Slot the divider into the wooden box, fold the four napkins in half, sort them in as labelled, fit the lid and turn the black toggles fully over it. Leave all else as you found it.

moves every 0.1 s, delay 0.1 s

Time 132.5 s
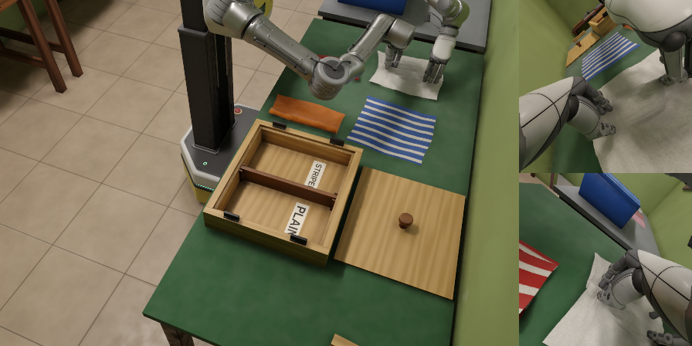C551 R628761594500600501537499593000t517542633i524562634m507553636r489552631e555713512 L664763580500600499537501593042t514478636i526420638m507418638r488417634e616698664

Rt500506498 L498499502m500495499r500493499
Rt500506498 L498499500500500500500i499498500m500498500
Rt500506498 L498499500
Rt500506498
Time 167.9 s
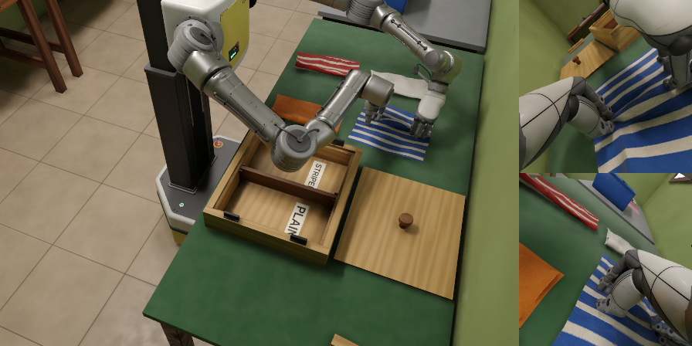C551 R600765524501600501544499590013t515526634i525554635m507557636r489552632e525716443 L635765506499600499543501590004t516466635i525448635m507443636r489447631e592699592

Rt501512498i498497499m500497498 Lt502491499m500502499
Rt501514498i498496499m499497498 Lm499504498
Rt500501501i501501501m500499500 Lt502488497i499504499m499505498
Rt500500501i501500500m500496500 Lt502485495i498506497m500505498
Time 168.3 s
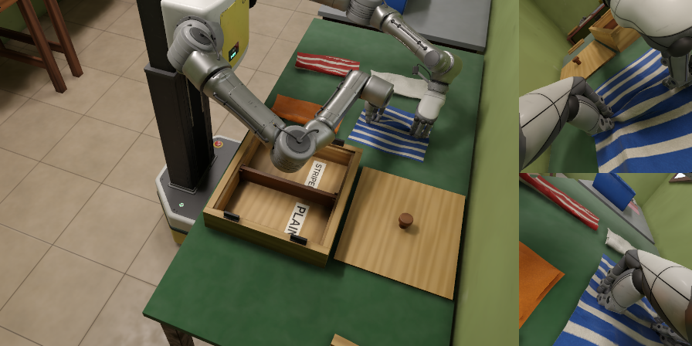C551 R600765524501600501544499590000t517538633i524551635m506555635r489551631e525716443 L635765506499600499543502590000t516462636i525447635m506446636r489448631e592699592

Rt500502501m500496501 Lt502485495
Rt501504501 Lt502485495i499506498m500504498
Rt501505500m500500499 Lt502485495
Rt501506500m500501499 Lt502485495
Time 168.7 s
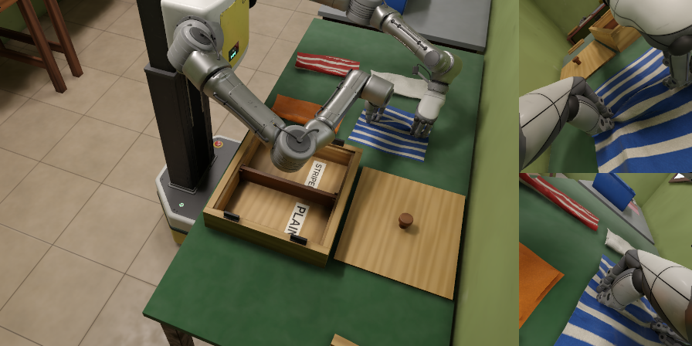C551 R600764524501600501544499590000t516538635i525551635m507553636r489551631e525716443 L635765506499600499543502590000t516462635i525449635m507447635r489448631e592699592

Rt501507500 Lt502485496
Rt501507500 Lt502485496
Rt501504499i500501501 Lt502485496
Rt501509497i499497499m500496499 Lt502485496
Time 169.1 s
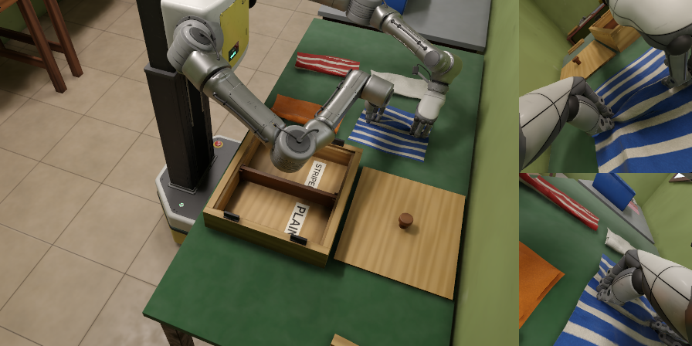C551 R600764524501600500544499590000t517541636i525553635m507555636r489551631e525716443 L635765506500600499543501590000t516462635i525449635m507447635r489448631e592699592

Rt502513495i498494497m500495498 Lt502485496
Rt502514495 Lt502485496
Rt502514495i499495498 Lt502485496
Rt502514496 Lt502485495
Rt502514496 Lt502485495m499504498
Rt502514496 Lt502485495
Rt502514495 Lt502485496
Rt502514495m499495498 Lt502485496
